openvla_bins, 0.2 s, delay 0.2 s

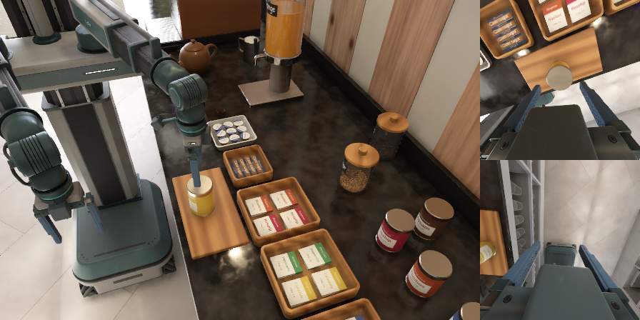R -356 161 778, 0 72 70, -95 22 -22, 80. L -110 25 917, 0 72 70, 4 70 -72, 80. Camera 828, 0 -72 -70

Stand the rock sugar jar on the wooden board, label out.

128 128 128 128 128 128 255 154 123 133 128 133 131 172
